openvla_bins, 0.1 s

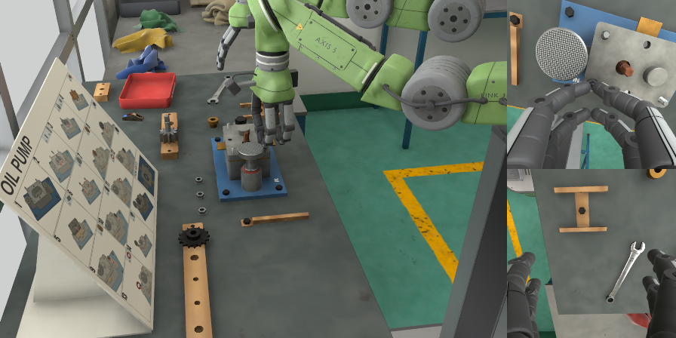R -11 -273 1339, 2 84 54, -99 9 -10, 126, tips 18 -74 147, 18 74 146, -18 74 147, -18 -75 147. L 36 -61 1043, 1 84 54, -34 -50 79, 1, tips 19 8 147, 18 -9 147, -18 -8 147, -18 7 147. Base. Camera 606, -2 -84 -54

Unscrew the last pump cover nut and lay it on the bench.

128 128 128 128 128 128 255 128 128 128 128 128 128 128 128 128 128 128 128 128 128 128 128 128 128 0 128 119 125 128 140 123 128 134 124 128 121 123 128 128 128
